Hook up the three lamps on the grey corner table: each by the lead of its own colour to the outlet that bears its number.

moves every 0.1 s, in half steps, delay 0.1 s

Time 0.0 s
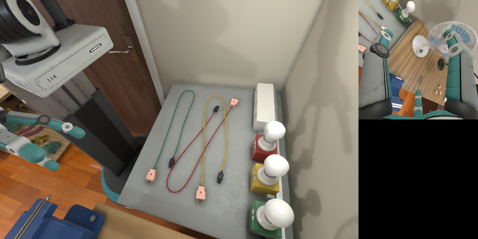C551 R435553265564566461454492411158t500410647i585472647m553573647r447573647l415472647e377439359

hold
R505504503502502499500t500504500i496501500m498497500r502497500l504501500
R515510508506506500500t500507500i493502500m496494500r504494500l507502500
R527520513511510503500t500510500i491503500m494492500r506492500l509503500
R538526518515514502500t500510500i490503500m494492500r506492500l510503500
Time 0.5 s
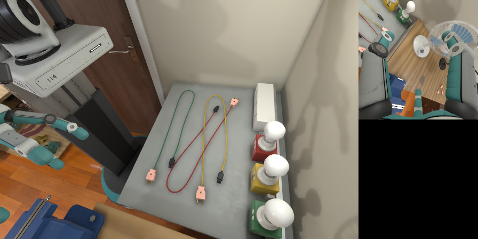C551 R438556266562569461451495413149t500417647i579474647m549567647r451567647l421474647e378440358

R546534523518520503500t500509500i490503500m494492500r506492500l510503500
R551538525520522505500t500506500i490504500m494491500r506491500l510504500
R553542527520522505500t500505500i490504500m494491500r506491500l510504500
R555542526518522503500t500505500i490504500m494491500r506491500l510504500
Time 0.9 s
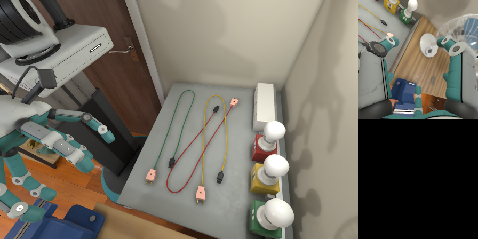C551 R449564271554576463438505422126t500427647i566479647m541556647r459556647l434479647e383441354

R553544527518524503500t500507500i490503500m493491500r507491500l510503500
R553542525516524506500t500507500i489503500m493491500r507491500l511503500
R553542525514524506500t500508500i489503500m493491500r507491500l511503500
R550544523512524507500t500508500i489503500m493491500r507491500l511503500
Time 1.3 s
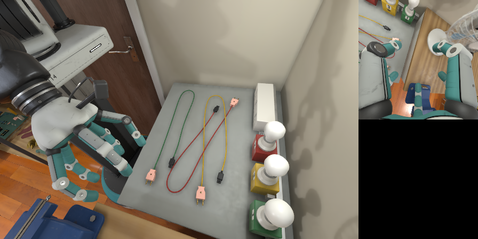C551 R460574277544582463425511435103t500435647i554482647m533546647r467546647l446482647e392443349

R550544523510526507500t500509500i489504500m493491500r507491500l511504500
R550544521508526506500t500509500i489504500m493490500r507491500l511504500
R550544521506526507500t500509500i489504500m493490500r507490500l511504500
R548544522504526507500t500510500i489504500m493490500r507490500l511504500
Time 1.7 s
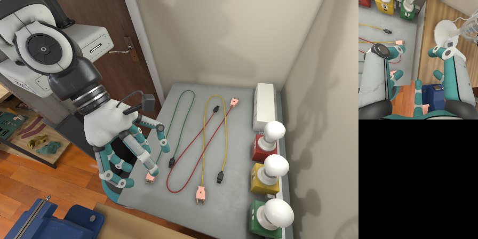C551 R471584281532587461413510452078t500446647i542487647m525535647r474536647l458487647e405448344

R548544522502526508500t500510500i494502500m497495500r503495500l506502500
R545546521500528506500t500511500i495501500m497496500r503496500l505502500
R545546521498528507500t500511500
R545546519496528507500t500504499i494502498m496495498r504494498l506502498
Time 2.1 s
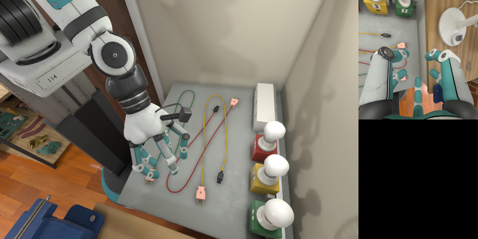C551 R481594286518588457405505471059t500459647i534489647m521529647r479529647l466489647e419456343

R545548519493528506500t500512495i481506492m489484492r511484492l519506492
R545550519491528505500t500503500i500501500m500501500r500500499l500499500
R544548517489528505500t500506498i495502498m497496498r503496498l505501498
R544548517487530506500t500498502i510497504m506508504r494508504l490497504
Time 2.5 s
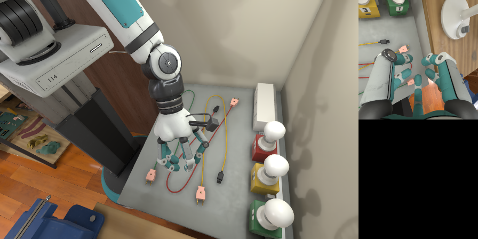C551 R491605289504586449400499491044t500466645i527492645m517523645r483523644l473491645e435467344

R542550517487530504500m504505502
R542552515484530502500
R541552513482528501500
R541552513480528502500
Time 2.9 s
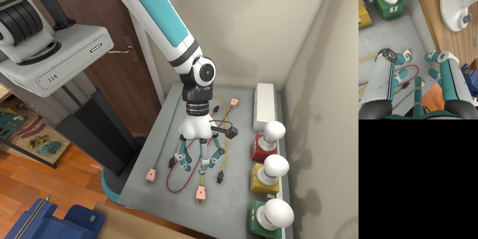C551 R500616292489579440401497514053t500465646i533490647m520528646r480527647l467490647e449484347

R539552512479530500500
R539552512478530496500
R539552512478530494500
R538554510478528494500
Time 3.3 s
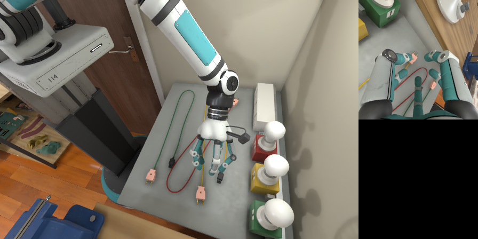C551 R509627295475570433407502536053t500465646i533489647m520528647r480528647l467490647e459506351

R536554511477528492500
R536554509478528487500
R533552507481524483500
R527548507484518480500
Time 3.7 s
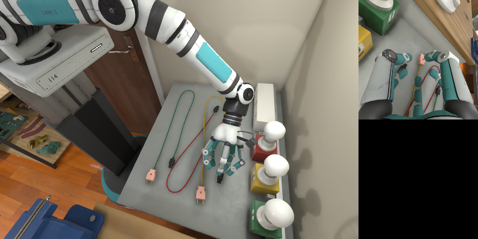C551 R516639297466561429417516553053t500465646i533489647m520528647r480528647l467490647e462533354

R522538504489512484500
R518526503
R509516502
R502506501499498498500
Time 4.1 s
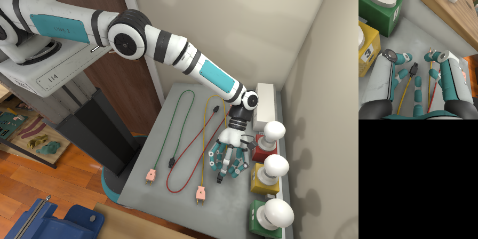C551 R521646298466560428421524557053t500465646i533489647m520528647r480528647l467490647e460548356

hold
R498496499
hold
hold
R496496499
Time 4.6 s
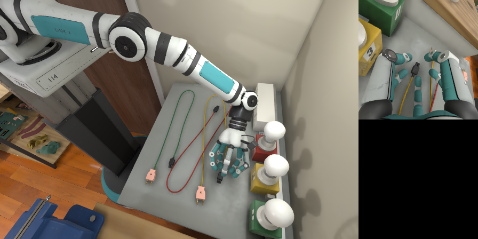C551 R521646298467560427421525556053t500465646i533489647m520528647r480528647l467490647e460548356

R493494498
hold
hold
hold
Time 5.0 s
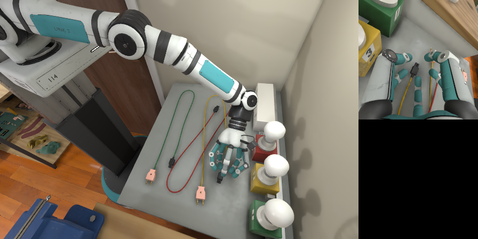C551 R520645297467560427421525556053t500465646i533489647m520528647r480528647l467490647e460546356

R481512493
R468524488500498500500
R475526490
R489522497t500501500i498500500m499499500r501499500l502500500
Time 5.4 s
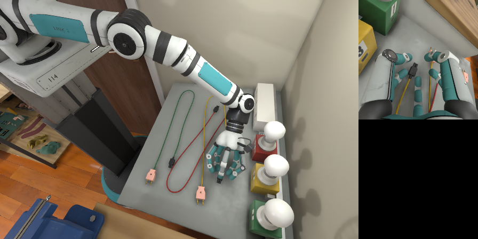C551 R517649296467560427421525556053t500465646i533489647m520528647r480528647l467490647e460545355

R496516499500498500500t500505500i494502500m497496500r503496500l506502500
R498508501t500508500i491503500m495493500r505493500l509503500
R498504501t500510500i489503500m494491500r506491500l510504500
R499504502t500505500i494502500m497496500r502496500l505502500
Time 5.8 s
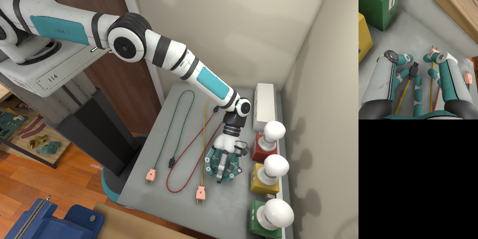C551 R516652296468560427420525555042t500471646i527491647m517524647r484523647l473491647e460549355

R499504502t500504501i495502500m497496500r499500500l500501500
R497504503t500501499i497501498m499498499r501496498l503503498
R497502503t500504498i493502496m496494497r503492497l507505496
Ri493502496m496495496r503492497l508505496
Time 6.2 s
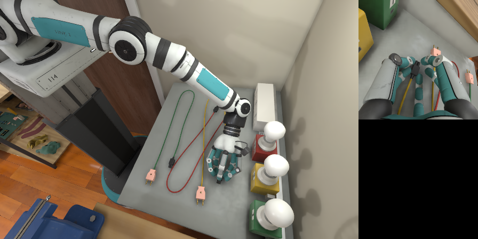C551 R517653296468560427420525555032t500476646i521493646m514519646r488521646l478490646e459550355

hold
R496496499m498498499
R498486499
R498472499
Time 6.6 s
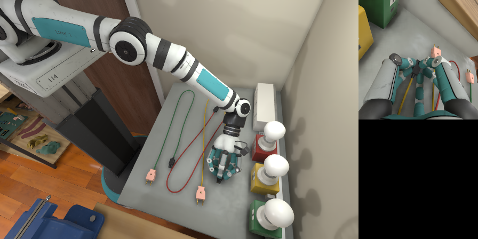C551 R517653297468560427420525555025t500479645i515495643m510514643r491520645l482490645e460549355

R496460501
R498456501
R498470499
hold
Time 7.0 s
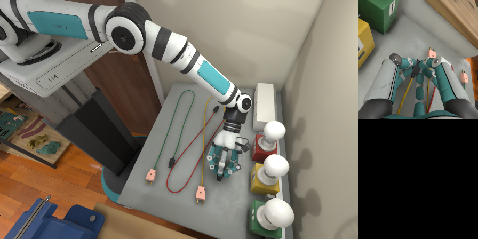C551 R517646297468560426420525555024t500479645i515495643m510514643r491520645l482490645e461540355

hold
hold
hold
R498496501502492499500
R498492501502482499500
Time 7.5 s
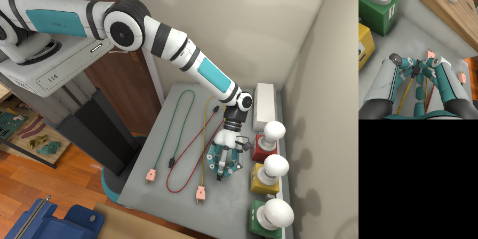C551 R517646297468560426420525555024t500479645i515495643m510514643r491520645l482490645e462538355

R498488501499472498500
R498488501499466498500
R499490502500462500500
R501492502500462500500
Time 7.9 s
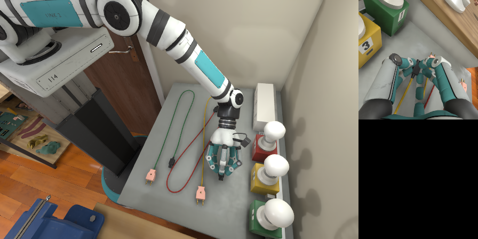C551 R517644297485560421410525536024t500479645i515495643m510514643r491520645l482490645e462526356

R502494501500462500500l503506498
R504496501502460499500
R504498501502460499500
R504500501500462500500
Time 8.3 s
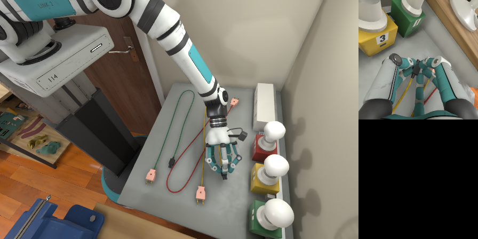C551 R519643297508560421404525509024t500479645i515495643m510514643r491520645l482490645e462517355

R504502499500462500500
R502504499499460498500
R503502497501460498500
R504504499502460499500
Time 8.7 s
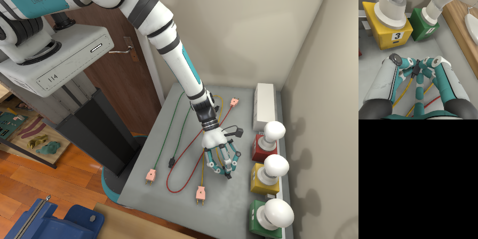C551 R521644297530560426405525481024t500479645i515495643m510514643r491520645l482490645e460513351

R503502497500462500500
R503504497500462500500
R505504496499460498500
R505504496501460498500
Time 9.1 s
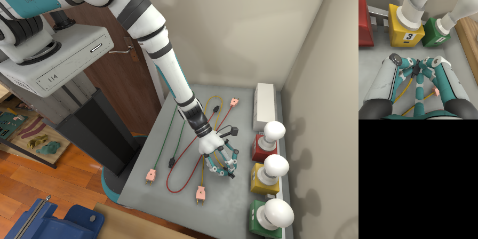C551 R523645297550560438414525456024t500479645i515495643m510514643r491520645l482490645e458511345

R505502495502460499500
R503502495500460500500
R505504495500460500500
R505504495502460499500
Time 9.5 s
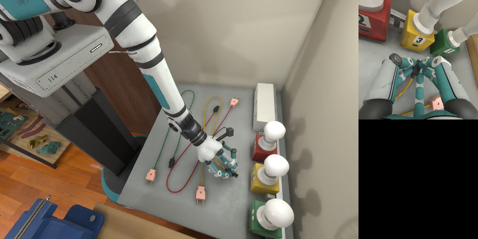C551 R525646297565560454430525433024t500479645i515495643m510514643r491520645l482490645e455511336

R505502495501464498500
R505502495499470498500
R505502495500478500500
R505500495500486500500
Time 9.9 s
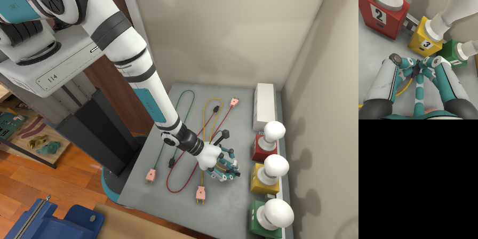C551 R527647297574560471448525418024t500479645i515495643m510514643r491520645l482490645e452512329

hold
hold
hold
hold
hold
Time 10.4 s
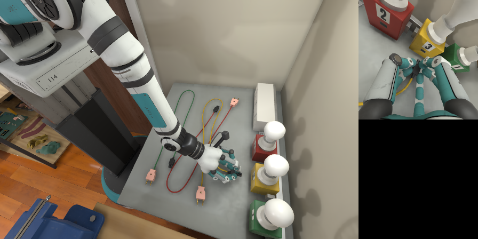C551 R527648296575560475452525416024t500479645i515495643m510514643r491520645l482490645e452513328

R500498500
hold
hold
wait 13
R514498492500498500500
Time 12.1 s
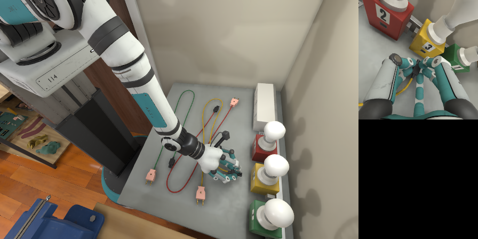C551 R528648296575560474451525416024t500479645i515495643m510514643r491520645l482490645e452513328

R530498488498494501500
R532500487
R525500491
R515498494
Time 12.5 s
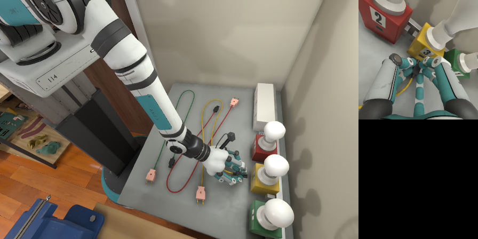C551 R534648294576561476454524415024t500479645i515495643m510514643r491520645l482490645e452516328

R509498495
R506500498
R506498498
R505498496
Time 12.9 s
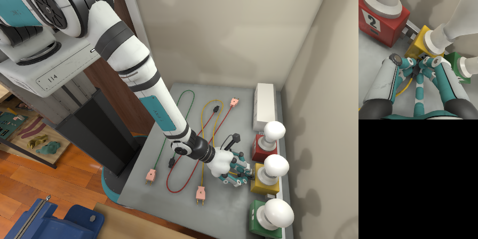C551 R536648294576561476454524415024t500479645i515495643m510514643r491520645l482490645e452517328

R505498496
hold
hold
hold
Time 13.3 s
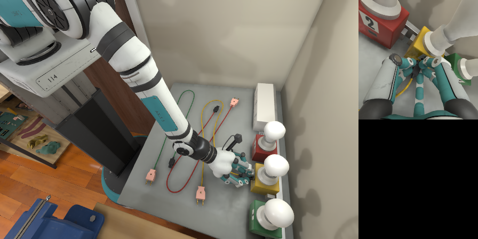C551 R537648293576561476454524415024t500479645i515495643m510514643r491520645l482490645e452517328

R499494498497500490500t500503498i497501498m498498498r501491496l507507496
R498494499495500483500t500504498i495502497m497496497r503489495l509507495
R496498499495500481500t500504498m497496497l509508495
R496500499495500481500
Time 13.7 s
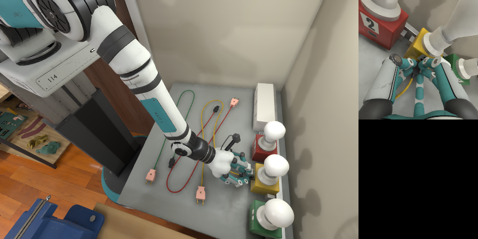C551 R537648293580554475455526414019t500482643i512496641m508512641r492519644l483489644e452520327

R496502499495500483500
R498500499493500483500i499500500m500499500
R498500499494500487500
R499498498497498490500
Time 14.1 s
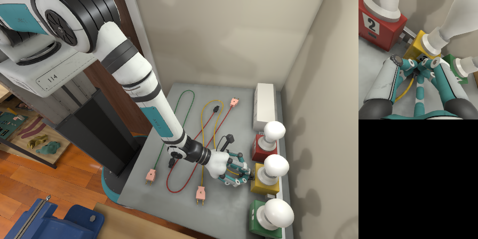C551 R536648293586544473459527413017t500483642i510496641m507511641r494519644l485489644e452525327

R503498497498496494500
R505498495499494498500
R506498492499492498500
R506496492499492498500
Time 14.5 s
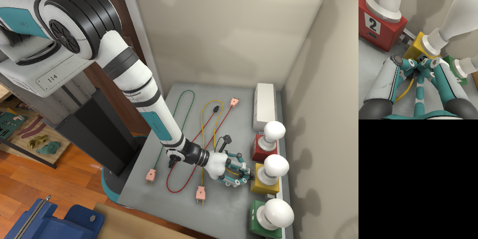C551 R537648293588541475462528412017t500483642i510496641m507511641r494519644l485489644e452527325

R506498498500502500500
R507496502500512500500
R507496504500516500500
R507496504499514498500
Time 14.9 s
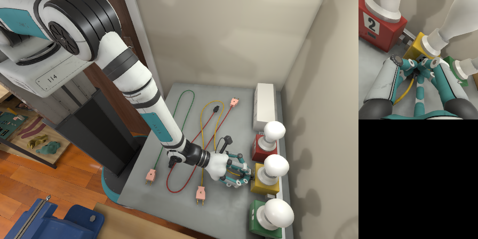C551 R538648293587541473459528413016t500483642i510496641m507510641r494518643l485489644e453527327

R506496498499502498500
R504498493500488500500
hold
hold
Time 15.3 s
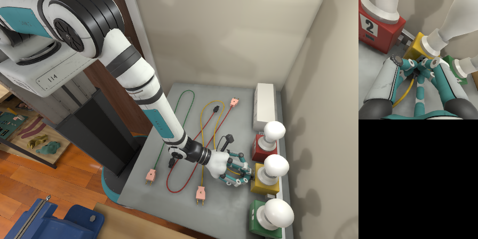C551 R538648293587541473460528413016t500483642i510496641m507510641r495518643l485489643e452527326

hold
hold
hold
hold
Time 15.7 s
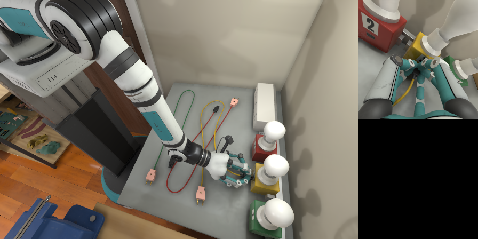C551 R538648293587541474461528412016t500483642i510496641m507510641r495518643l486489643e452527326

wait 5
R506492498i500501500r499491497l504508497
R506488498499500498500
R506486498499500496500t500504498i495502497m497495497r502486494l510510494
R506486498498500494500i494502496m496494496r504485493l512508493
R504486499498500494500t500501500i499501499m499498499r501489496l508507496
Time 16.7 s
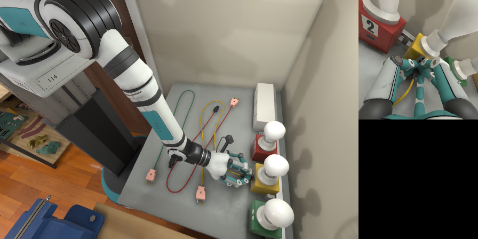C551 R538648293588540474461528412014t500485642i509496640m506509640r494519643l485489644e452527326

R504484499498500494500t500494503i509498504m506506504r496496500l499503500
R502484499t500487505i518495507m511513507r491503503l490500503
R502486499t500491504i514496506m509510506r494502502l493501502
R498492501t500491503i512496504m507510504r492504502l490501502
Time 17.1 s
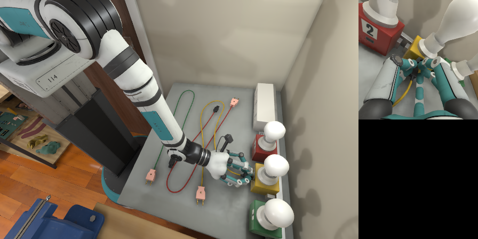C551 R538645293589538473462528412028t500477645i518494644m512516644r488521646l480489645e452526326

R496494501t500497501i505499501m503504501r494502501l493503501
Rt500495501i507498501m503505501r493505501l490502501
R496496501t500499500i502500500m501501500r499500500l494503500
R494496502t500496500i504499500m503504500r499502499l492501500
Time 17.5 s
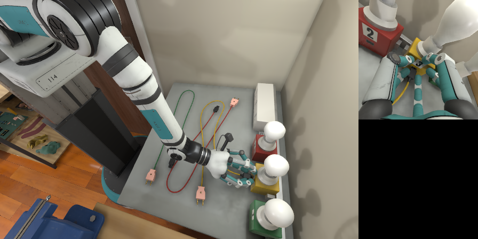C551 R538645293589538473462528412043t500471647i527491646m517523647r481525647l470491647e452525326

R492496502501502502500t500499500i501500500m501501500r501500499l499500500
R484500502502502506500t500496500i504498500m503504500r499503500l499498500
R479504506503500510500t500500499i501500500m500501500r501500500l504499500
R478506504503500512500
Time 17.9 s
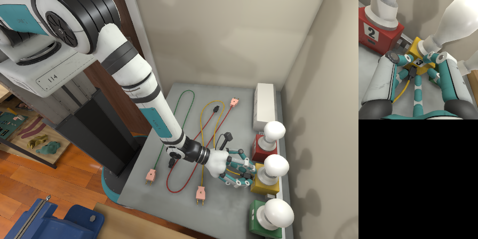C551 R536645293587541473460528413047t500468647i530490646m519526647r481526647l467491647e452522326

R484506502505500511500t500503500i498501500m499498500
R490506503505500509500t500504501i496501500m498496500r502497500l504501500
R494504502502500508500t500502500i496501499m498496499r502497499l505501499
R496502501t500507497i489503496m493490496r507490496l512504496
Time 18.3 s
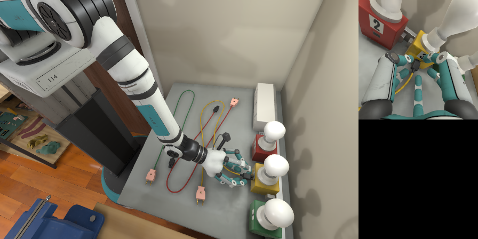C551 R534647294584548474458527413042t500471647i528491646m517524647r483524647l471491647e452520326

R496502499t500503500i498501500m498498500r501498500l503501500
R496504499t500503501i498501501m498498501r501498501l503501501
R496504499t500502502i500500502m499499502r500500502l501500502
Rt500504501i497501501m498497501r502498501l504501501
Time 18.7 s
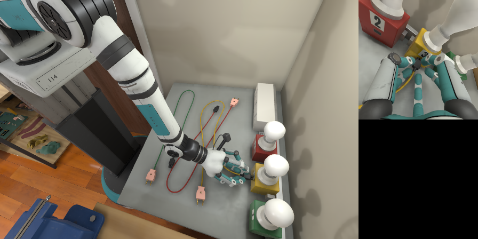C551 R533648294583549474458527413033t500475647i524492646m514520646r485520646l477493647e452521326

R498500501t500505500i496501500m497496500r503496500l505502500
R500500500t500505500i495501500m497496500r503496500l505502500
Rt500503499i497501499m498497499r502497499l504501499
Rt500508497i491503496m494492495r505492496l510503495
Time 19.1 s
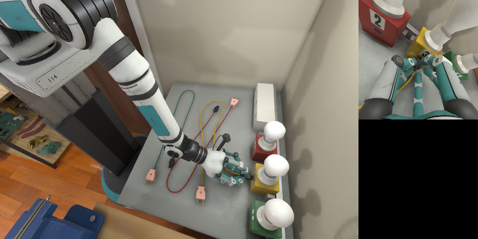C551 R533648294583549474458527413023t500481647i519494647m511516647r488516647l481494647e452521326

Rt500501500i498501500m500499500r501499500l501500500
Ri500500501m501501501r500500501
Rr498502502
Rt500498500l498500501
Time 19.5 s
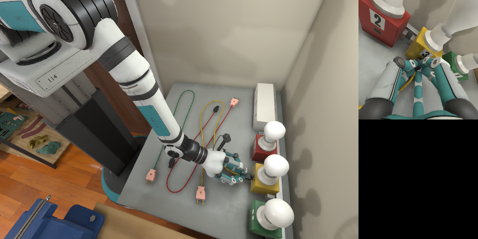C551 R533649294583549474458527413018t500483647i516495646m510514646r490514646l484494647e452521326

R498498499t500502500i499500500m499499500r500499500l502501500
R499498498t500502499m499499499r501499499l502501499
R505498496t500506497i493502496m495494496r505494496l508503495
R511496495t500502500i498501500m499498500r502498500l502501499
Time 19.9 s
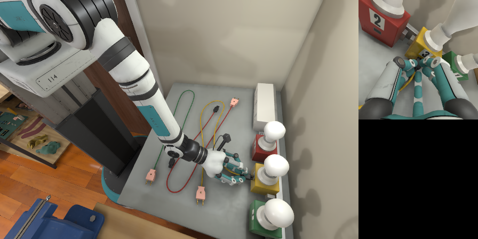C551 R534649294583549474458527413017t500484646i516495646m510513646r490514646l484495647e452522326

R513496494t500502499i497501499m498498499r502498499l504502498
R520492490t500502499i496501498m498497498r502496498l506503498
R526490489t500503498i495502497r503495497
R527488486m498497498r503495497
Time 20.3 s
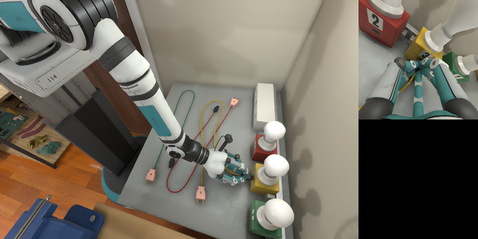C551 R535649294583550475457527414010t500488645i512496644m507510644r492513645l486495645e452522327

R523490485
R525490485i498501499l507503497
R527492486
R529492492
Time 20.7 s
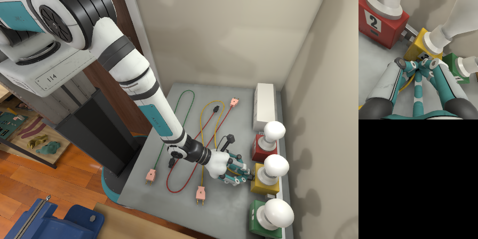C551 R536649293582551475458527413009t500488644i511496644m506509643r492512645l486495645e452522327

R530492496t500496503i504499503m503504504r499501503l498500502
R530490496m503505504r498501503l498500502
Rt500493502i506498502m504506503r496503503l495498502
R526492491l495498502
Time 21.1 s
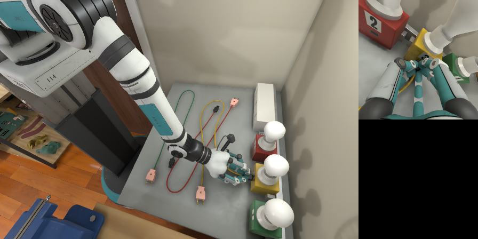C551 R536648294582551474457527414015t500485647i514495646m509512647r490513646l484496646e452521327

R522496490t500498500i502499500m501501500r499502502l497498502
R514496492t500497500i504499501m502503500r498505503l495497502
R509496493t500498500i502499500m501502500l497497501
R505496496t500495500i505498500m503504500r497507502l494496501
